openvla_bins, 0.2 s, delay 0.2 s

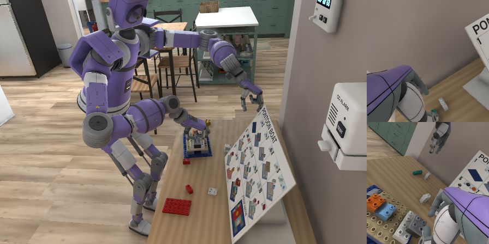R 61 78 1143, 8 84 53, 99 -10 1, 12, tips 17 28 106, 18 66 108, 6 43 71, -10 40 63. L 307 -59 1186, 2 93 36, -97 -7 24, 26, tips 15 -18 124, 15 -75 125, 7 -43 74, -10 -40 66. Base. Camera 761, -7 -85 -52

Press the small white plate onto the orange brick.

137 151 104 130 138 136 33 128 128 128 128 128 128 128 128 128 128 128 128 128 128 128 128 128 128 69 128 128 128 128 128 128 128 128 128 128 128 128 128 128 128
